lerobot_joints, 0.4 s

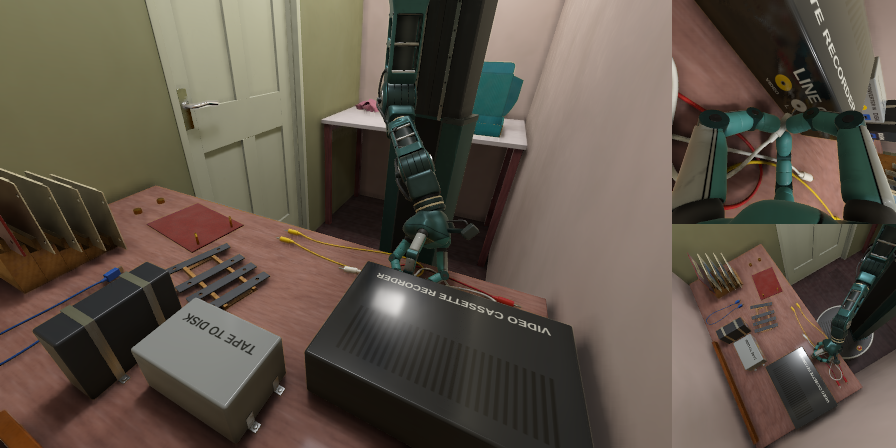R joints -46 -9 86 25 -37 64, 377 259 38, 76 18 -63, 49 -78 37, 10, tips 0 -14 135, 10 6 135, -12 7 135. Torso joints 812. Base. Camera 791 463 438, -62 -59 -52, -70 72 1
{"j1.pos": -46.1, "j2.pos": -9.4, "j3.pos": 85.9, "j4.pos": 24.8, "j5.pos": -37.3, "j6.pos": 63.5, "grip.pos": 7, "thumb_x.pos": 0.0, "thumb_y.pos": -13.9, "thumb_z.pos": 135.1, "index_x.pos": 10.2, "index_y.pos": 5.9, "index_z.pos": 135.1, "middle_x.pos": -12.3, "middle_y.pos": 7.1, "middle_z.pos": 135.0, "t1.pos": 811.6, "forward.pos": 0.0, "left.pos": 0.0, "turn_left.pos": 0.0}

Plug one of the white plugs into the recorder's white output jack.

{"j1.pos": -46.4, "j2.pos": -9.5, "j3.pos": 85.9, "j4.pos": 24.5, "j5.pos": -37.3, "j6.pos": 64.0, "grip.pos": 0, "thumb_x.pos": 0.0, "thumb_y.pos": -7.9, "thumb_z.pos": 131.1, "index_x.pos": 10.9, "index_y.pos": 5.3, "index_z.pos": 135.8, "middle_x.pos": -5.3, "middle_y.pos": -0.9, "middle_z.pos": 128.9, "t1.pos": 811.6, "forward.pos": 0.0, "left.pos": 0.0, "turn_left.pos": 0.0}
